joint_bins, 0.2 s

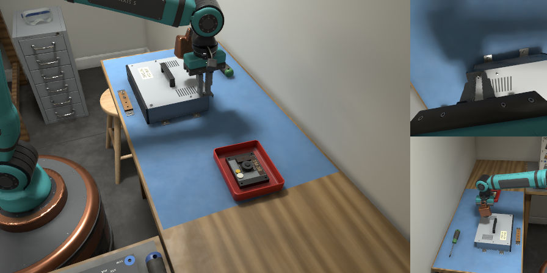R joints 24 4 102 0 73 -107, 640 -256 73, 0 0 -100, -99 11 0, 15. Camera 195 -957 633, 40 62 -67, 85 -52 3

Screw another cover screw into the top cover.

128 128 128 128 128 41 34
